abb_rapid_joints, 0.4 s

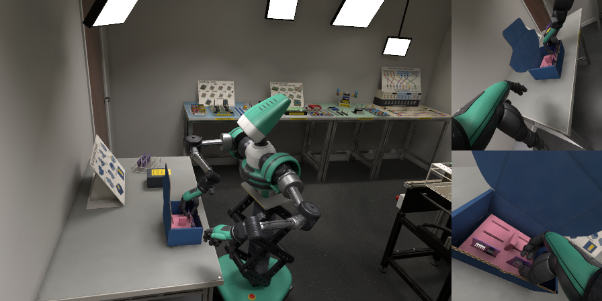R joints 99 12 -96 105 50 -96 108, 474 63 920, 6 1 -100, 96 -26 5, 18, tips 15 30 124, 24 63 126, 6 64 125, -10 41 61, -22 40 55. L joints 57 77 -29 73 121 -87 -65, 491 458 1023, 9 -18 -98, -48 85 -20, 96, tips 15 12 123, 23 -106 124, 6 -106 125, -10 -40 66, -21 -39 60. Torso joints 227. Base. Camera 935 1327 1845, -42 -82 -40, -90 43 7
T_ROB_R: MoveAbsJ [98.6,12.0,-96.1,104.6,50.3,-95.8,108.2], vmax, fine, tool0;
T_ROB_R: g_MoveTo 18.1;
T_ROB_R: Set_thumb [15.0,30.3,124.1];
T_ROB_R: Set_index [24.3,62.6,126.0];
T_ROB_R: Set_middle [6.0,64.2,125.4];
T_ROB_R: Set_ring [-9.9,40.5,61.2];
T_ROB_R: Set_little [-21.6,39.9,55.2];
T_ROB_L: MoveAbsJ [56.6,76.8,-29.4,72.9,121.0,-87.3,-65.4], vmax, fine, tool0;
T_ROB_L: g_MoveTo 96.0;
T_ROB_L: Set_thumb [14.7,12.0,122.9];
T_ROB_L: Set_index [23.5,-105.6,124.0];
T_ROB_L: Set_middle [6.1,-106.4,125.3];
T_ROB_L: Set_ring [-10.1,-40.3,66.0];
T_ROB_L: Set_little [-21.5,-38.8,59.6];
Set_torso [227.2];
Set_base [0.0,0.0,0.0];

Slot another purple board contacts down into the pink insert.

T_ROB_R: MoveAbsJ [101.0,13.5,-92.7,105.4,53.0,-97.8,105.5], vmax, fine, tool0;
T_ROB_R: g_MoveTo 20.4;
T_ROB_R: Set_thumb [15.1,27.3,124.5];
T_ROB_R: Set_index [24.1,62.1,125.9];
T_ROB_R: Set_middle [6.0,61.7,125.5];
T_ROB_R: Set_ring [-9.9,40.4,64.7];
T_ROB_R: Set_little [-21.6,39.8,58.0];
T_ROB_L: MoveAbsJ [56.6,76.9,-29.4,73.0,121.0,-87.3,-65.3], vmax, fine, tool0;
T_ROB_L: Set_thumb [14.7,12.1,122.8];
T_ROB_L: Set_index [23.4,-106.1,123.8];
T_ROB_L: Set_middle [6.1,-106.6,125.3];
T_ROB_L: Set_ring [-10.2,-40.4,65.9];
T_ROB_L: Set_little [-20.8,-38.9,60.0];
Set_base [-0.1,0.0,0.0];
